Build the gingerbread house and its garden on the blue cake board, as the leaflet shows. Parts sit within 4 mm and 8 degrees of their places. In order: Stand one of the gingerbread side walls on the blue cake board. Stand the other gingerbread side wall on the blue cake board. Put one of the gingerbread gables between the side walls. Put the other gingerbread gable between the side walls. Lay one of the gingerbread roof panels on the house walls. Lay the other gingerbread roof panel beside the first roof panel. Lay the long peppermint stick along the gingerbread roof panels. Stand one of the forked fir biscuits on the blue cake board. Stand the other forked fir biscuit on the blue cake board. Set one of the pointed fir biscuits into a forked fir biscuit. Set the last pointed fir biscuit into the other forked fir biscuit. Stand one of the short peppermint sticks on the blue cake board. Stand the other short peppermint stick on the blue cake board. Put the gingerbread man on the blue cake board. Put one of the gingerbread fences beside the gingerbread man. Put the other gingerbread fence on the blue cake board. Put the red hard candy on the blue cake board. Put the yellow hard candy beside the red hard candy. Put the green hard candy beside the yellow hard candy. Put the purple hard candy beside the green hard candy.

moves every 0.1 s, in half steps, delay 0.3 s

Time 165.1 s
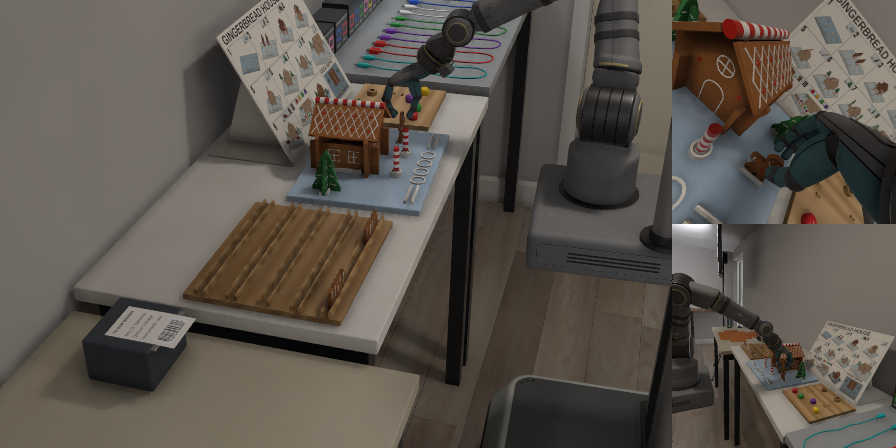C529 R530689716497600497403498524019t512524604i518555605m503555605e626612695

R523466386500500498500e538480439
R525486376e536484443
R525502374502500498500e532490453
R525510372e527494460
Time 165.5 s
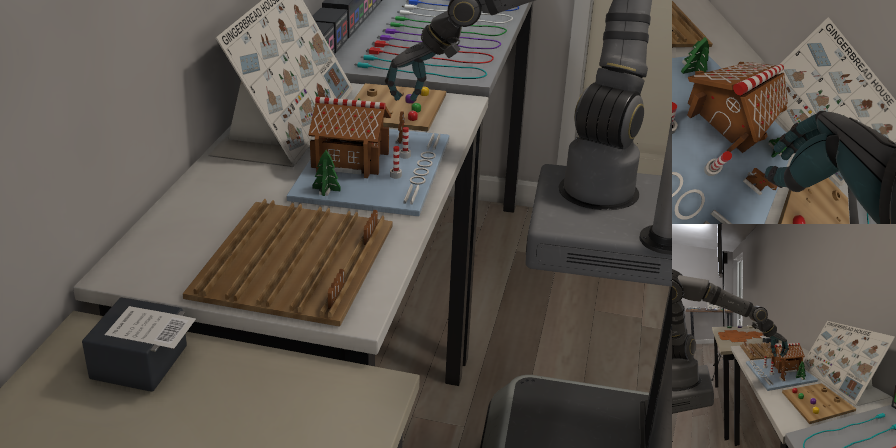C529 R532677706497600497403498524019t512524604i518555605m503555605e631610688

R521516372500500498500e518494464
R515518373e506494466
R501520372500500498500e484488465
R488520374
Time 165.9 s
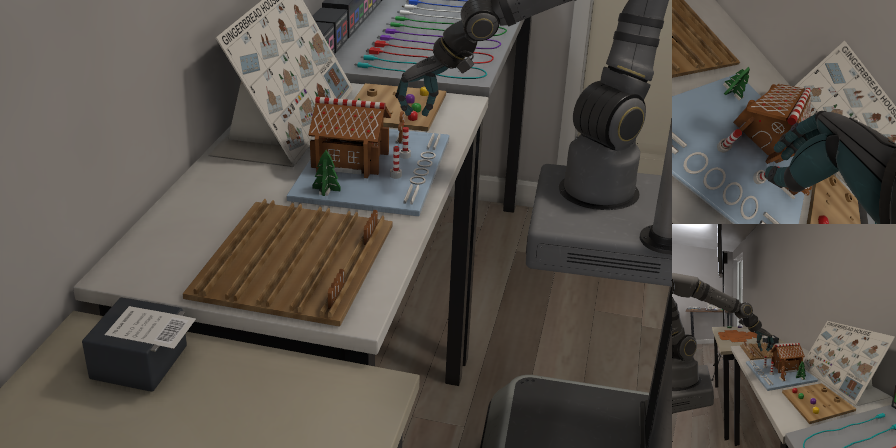C529 R536677684497600498403498525019t512524604i518555605m503555605e637607678

R470520377
R455520381
R442520387500500498500
R435522390
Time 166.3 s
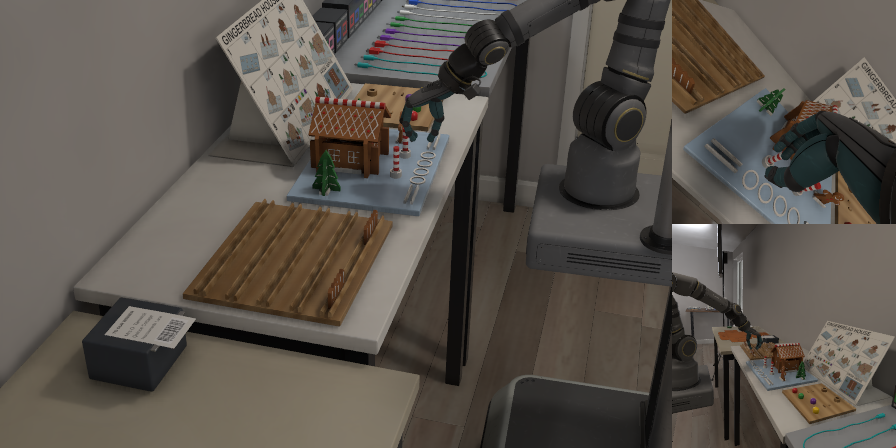C529 R536680662498600499403499525019t512524604i518555605m503555605e636605672

R434522398
R437522404
R445520416
R452520425500500500500
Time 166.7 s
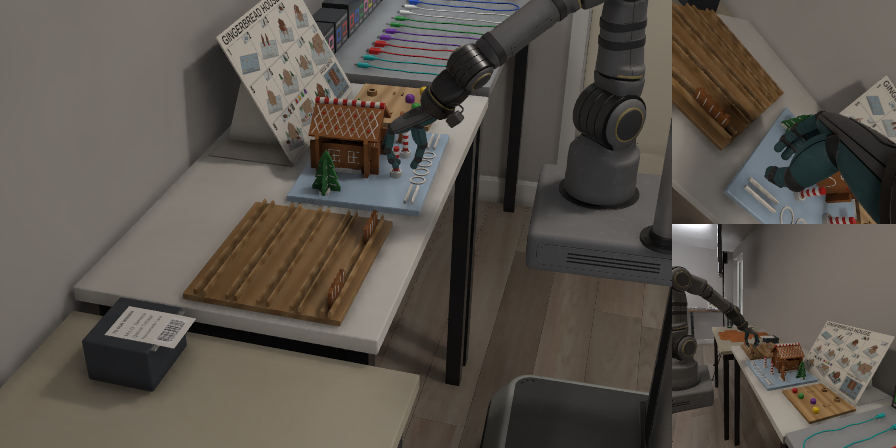C529 R526684642500600500403500525019t512524604i518555605m503555605e621602662

R456522436
R461524445
R472526461
R485524479
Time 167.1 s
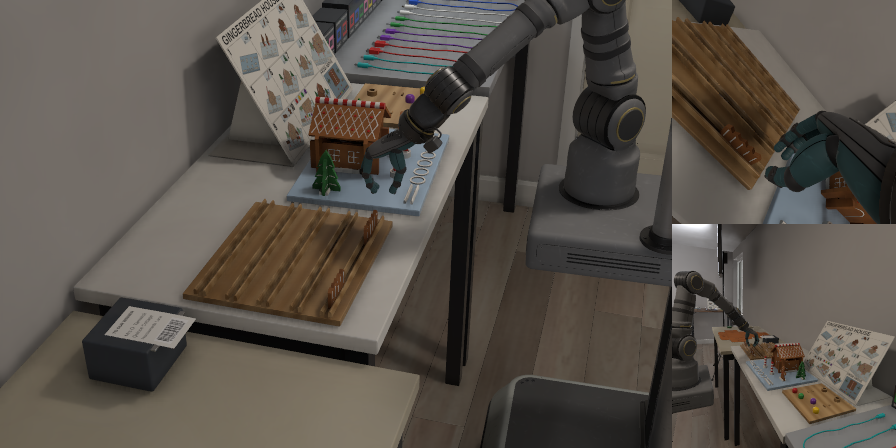C529 R517688627500600500403500525019t512524604i518555605m503555605e608604653

R495516495
hold
hold
hold
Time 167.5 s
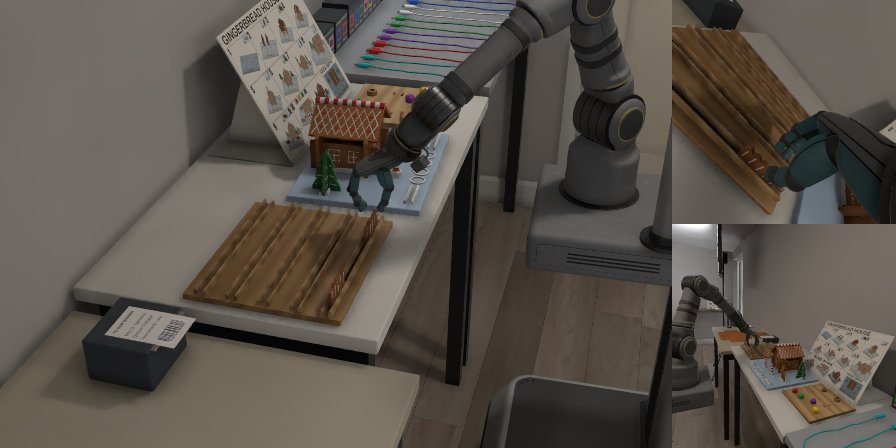C529 R512693620500600500403500525019t512524604i518555605m503555605e600607647

R500506502
R500514502t501502500i500498500m500498500
R500526502500502500500m500499500
R500532502t501505499i500497499m500498499
R500530502t500503500i500496500m500495500
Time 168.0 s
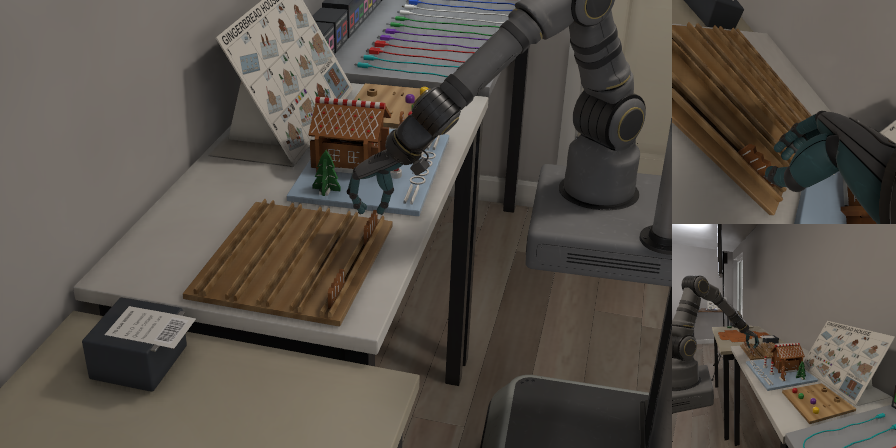C529 R512694620500600500403500525019t512524604i518555605m503555605e600608647

R497524504
Rt500501501i500497501m500496501
R500506502t500502501i500496500m500495500
Rt500503501i500495500m500494500
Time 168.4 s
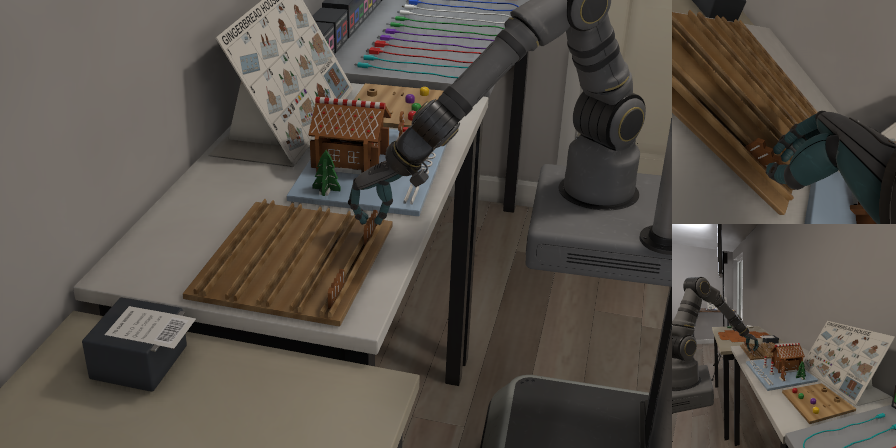C529 R512699620500600500403500526012t513527604i518552605m503551605e598609645

Rt500505500i500494500m500494500
Rt500506500i500495500m500495500
R500498502t500504499i500498499m500498499
R500490502t500508497i499497498m500497497
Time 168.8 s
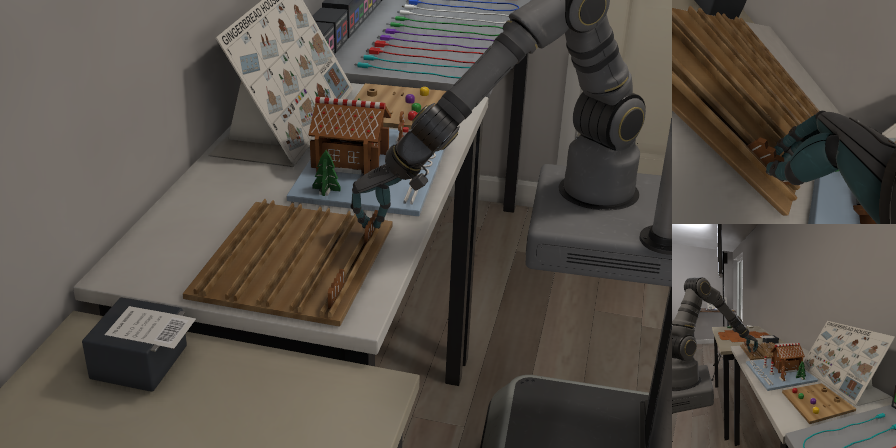C529 R512700620500600500403500526005t513529605i518547606m503546606e597609644

R502480502t501509497i499496498
R503462507t501508497
R508450515
R521448542
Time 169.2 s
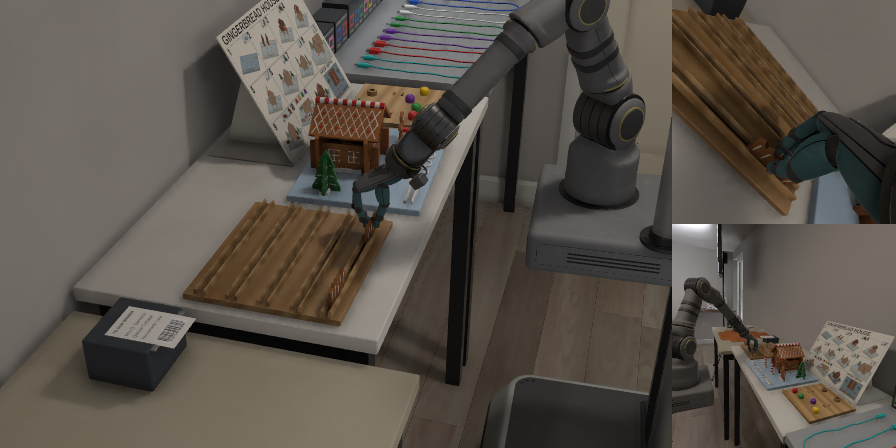C529 R512699620500600500403500526002t513530605i518546605m503545606e597609644

R539456569500498500500
R555470594
R564482606
R567492610
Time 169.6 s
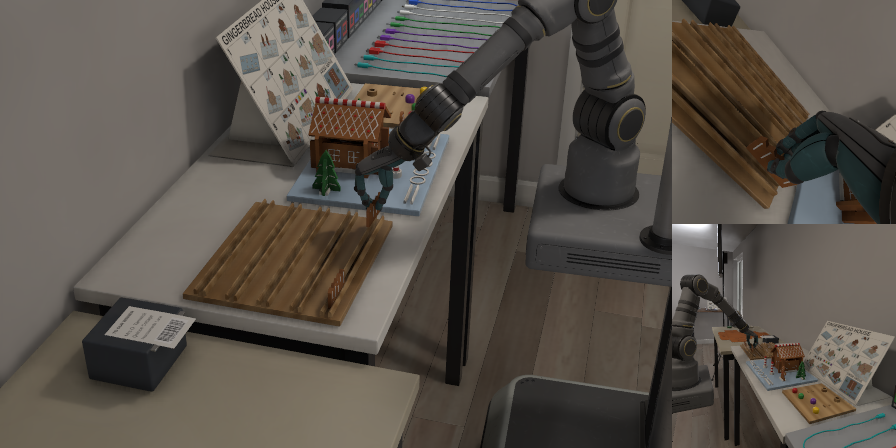C529 R514692624500600500403500526002t513531604i517546606m503545605e601607648

R566498612500498498500
R564500614
R560502613e577504551
R554504616t499506498i500495498
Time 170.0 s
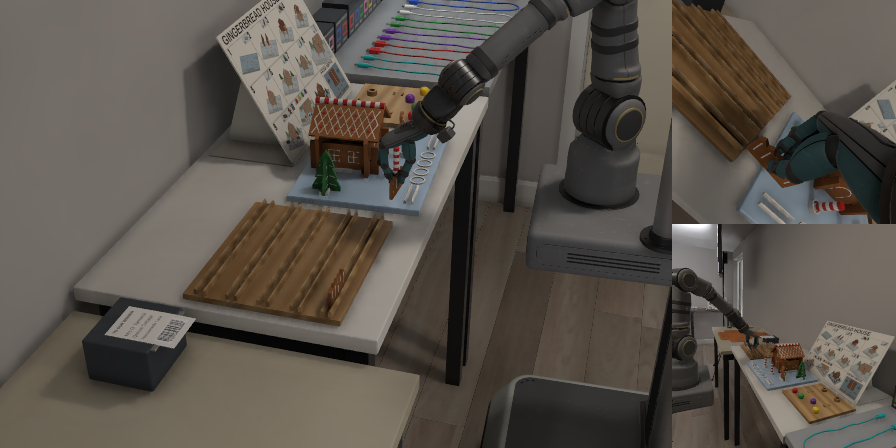C529 R525688642499600500403499525002t513531604i517546606m503545605e615603658

R547506617500498498500
R539504622
R532504625
R523504628
